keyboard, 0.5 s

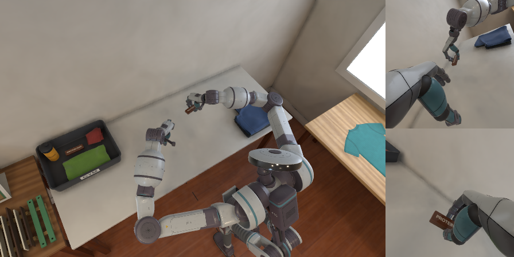R 112 1360 1061, -5 100 5, -68 -7 73, 31, tips 21 31 153, 30 82 155, 5 83 154. L -45 1284 774, 3 99 13, -27 13 -96, 94, tips 21 -1 154, 30 -115 155, 6 -115 155. Base. Camera 1546, 7 84 54, 100 -8 0

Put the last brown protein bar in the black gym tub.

R> x15 thumb 0 -5 1 index 0 1 0 B 8 82 0.1
